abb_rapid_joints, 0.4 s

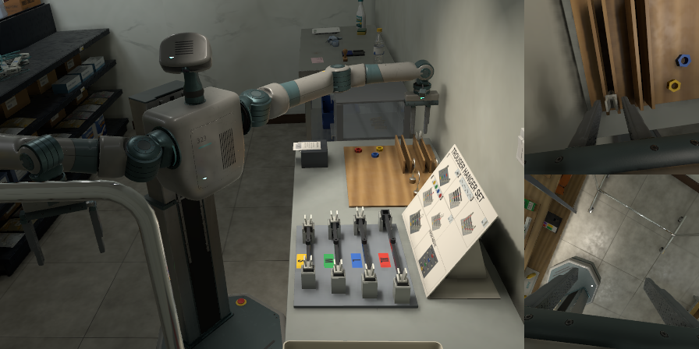R joints 61 124 -42 128 -64 97 -135, 220 -565 284, 0 0 -100, -54 -84 0, 128. L joints 74 87 -72 48 88 -91 -93, 365 905 96, 0 0 -100, -80 -60 0, 40. Torso joints 692. Base. Camera 1255 -946 974, -62 63 -47, 74 67 -8
T_ROB_R: MoveAbsJ [61.0,123.8,-42.5,127.9,-63.7,97.5,-135.1], vmax, fine, tool0;
T_ROB_R: g_MoveTo 128.0;
T_ROB_L: MoveAbsJ [74.2,87.0,-72.3,48.0,88.1,-90.8,-92.5], vmax, fine, tool0;
T_ROB_L: g_MoveTo 39.5;
Set_torso [691.9];
Set_base [0.0,0.0,0.0];

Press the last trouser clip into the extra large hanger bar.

T_ROB_L: MoveAbsJ [72.0,87.0,-73.3,47.8,90.2,-88.3,-92.7], vmax, fine, tool0;
Set_base [0.0,-0.2,0.0];
